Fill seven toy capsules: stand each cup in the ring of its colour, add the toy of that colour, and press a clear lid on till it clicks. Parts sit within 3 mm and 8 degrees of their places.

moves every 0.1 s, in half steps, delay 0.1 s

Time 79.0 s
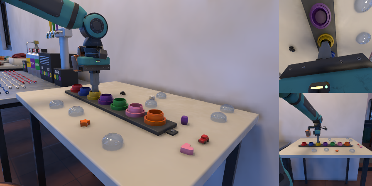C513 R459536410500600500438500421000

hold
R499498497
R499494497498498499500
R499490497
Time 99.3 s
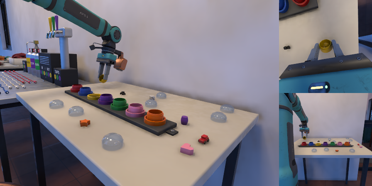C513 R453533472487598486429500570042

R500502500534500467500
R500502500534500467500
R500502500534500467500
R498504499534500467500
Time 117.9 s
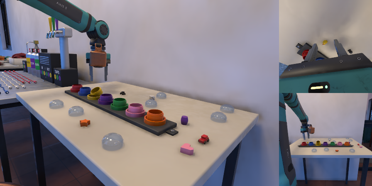C513 R452533456501600495597500525055

hold
hold
hold
hold
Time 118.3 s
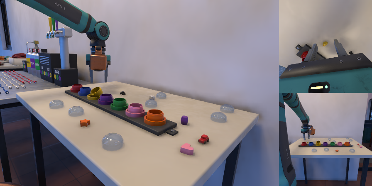C513 R452535456500600500597500525055

hold
R498486496500498500500
R496478495500494500481
R496488488500482500500
R494510484500472500500
R494540484500474500500
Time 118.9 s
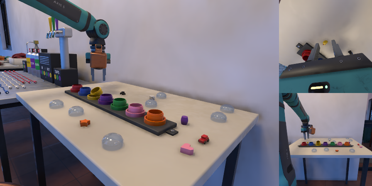C513 R452532456500600500596500529036

R495558489500482500500
R498556496
R499544497
R498522499
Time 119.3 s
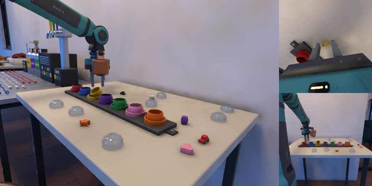C513 R451541454500600500592500540036

hold
hold
hold
R498498499500500500482
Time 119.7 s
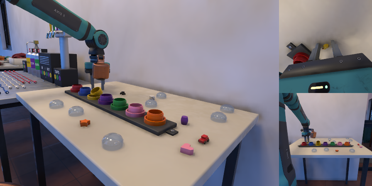C513 R451544454500600500592500540036

hold
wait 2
R501498498500500500497
hold
hold
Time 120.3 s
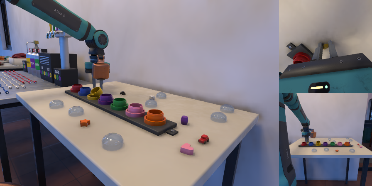C513 R451544454500600500592500540021

R498498499
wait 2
R498484499500498500500
R497466501500494500500
R490448515501482498500
R482442531501470498500
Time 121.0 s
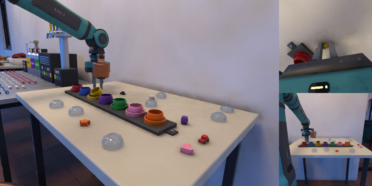C513 R451542454500600500591500541021

R471458550500460500500
R464480560500458500500
R467510557500462500500
R473528544500468500500
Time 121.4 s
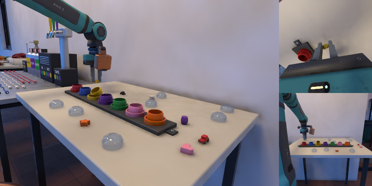C513 R447535462500600500580500561021

R483540525500478500500
R491540511502486501500
R495534504
R497524501
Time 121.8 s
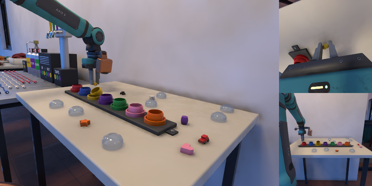C513 R444540467500600500571500570021

hold
R500504500500500500516
hold
hold
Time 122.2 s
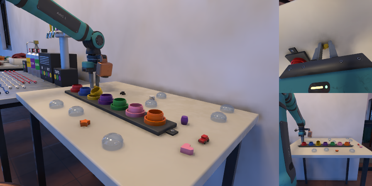C513 R444544467500600500571500571031

hold
R499496497
R499486497
R499474497
R499454497
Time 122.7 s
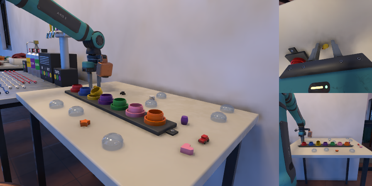C513 R444543467500600500571500571037

R499444497500500500518
R502452497
R504470493
hold
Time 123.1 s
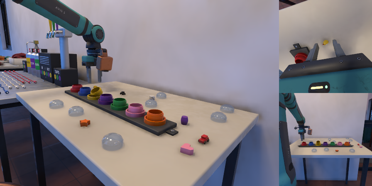C513 R444536467500600500571500571054

hold
hold
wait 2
R498488499502500501500
R498480499505500503482
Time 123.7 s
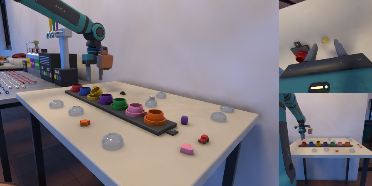C513 R445535466500600500571500571055

R498480499512500511500
R497486501519498518500
R496496499526498527500
R496502499530498530500
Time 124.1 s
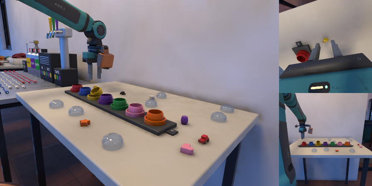C513 R444532466493599507570500571037

R497506501531500533500
R497506501531500533500
R498506499531500533500
R498508499530498530500
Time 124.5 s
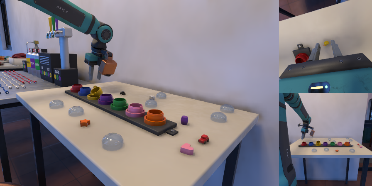C513 R444533467475594524570500572037

R498524499523500523500
R498544499516500513500
R498550499
R498540499
